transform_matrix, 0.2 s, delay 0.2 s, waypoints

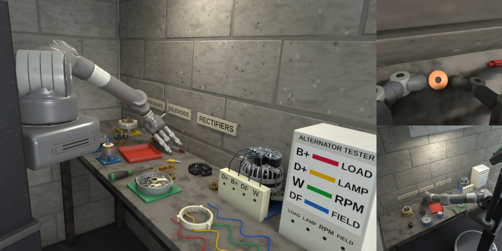R 769 142 11, 44 -35 -83, -53 -84 8, 36, tips 0 -31 158, 30 122 159, 0 28 160, -30 123 159. Base. Camera -317 -646 472, 82 51 -26, 53 -84 5
matrix: 0.724 -0.530 0.442 0.769 -0.404 -0.844 -0.352 0.142 0.559 0.076 -0.825 0.011; gripper: 0.036; thumb: 0.000 -0.031 0.158; index: 0.030 0.122 0.159; middle: 0.000 0.028 0.160; ring: -0.030 0.123 0.159
base: 0.000 0.000 0.000

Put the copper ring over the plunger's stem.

matrix: 0.724 -0.533 0.438 0.769 -0.408 -0.843 -0.351 0.142 0.556 0.076 -0.828 0.010; gripper: 0.026; thumb: 0.000 -0.026 0.157; index: 0.030 0.124 0.157; middle: 0.000 0.023 0.160; ring: -0.030 0.126 0.157
